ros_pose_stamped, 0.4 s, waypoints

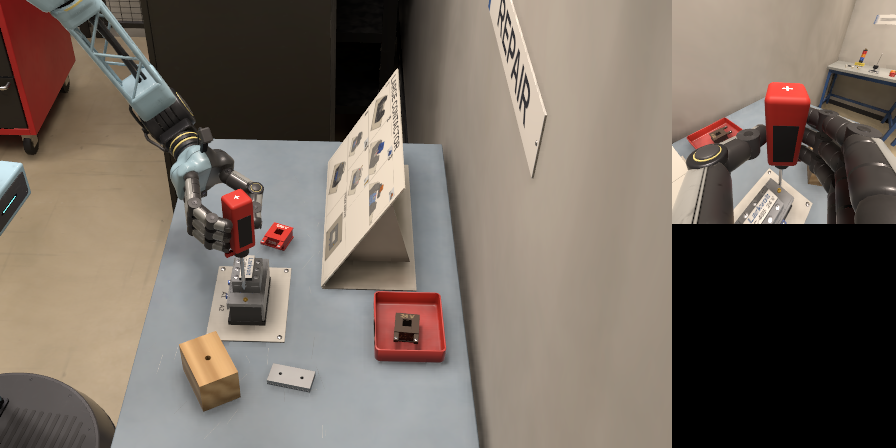R 666 57 247, 66 -70 -27, -73 -68 1, 36, tips 0 -31 175, 30 29 178, 0 29 178, -30 29 179. Base. Camera 998 -977 1186, -11 75 -66, 99 16 1
pose: {position: {x: 0.6664, y: 0.0565, z: 0.2471}, orientation: {x: 0.733, y: -0.315, z: 0.551, w: 0.243}}
gripper: {position: 0.0361}
thumb: {thumb_x: 0.0000, thumb_y: -0.0308, thumb_z: 0.1750}
index: {index_x: 0.0303, index_y: 0.0285, index_z: 0.1779}
middle: {middle_x: 0.0000, middle_y: 0.0286, middle_z: 0.1777}
ring: {ring_x: -0.0303, ring_y: 0.0285, ring_z: 0.1787}
base: {forward: 0.0000, left: 0.0000, turn_left: 0.000}

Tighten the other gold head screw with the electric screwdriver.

pose: {position: {x: 0.6586, y: 0.1151, z: 0.2739}, orientation: {x: 0.724, y: -0.331, z: 0.549, w: 0.255}}
gripper: {position: 0.0212}
thumb: {thumb_x: 0.0000, thumb_y: -0.0105, thumb_z: 0.1683}
index: {index_x: 0.0303, index_y: 0.0168, index_z: 0.1748}
middle: {middle_x: 0.0000, middle_y: 0.0155, middle_z: 0.1737}
ring: {ring_x: -0.0303, ring_y: 0.0137, ring_z: 0.1743}
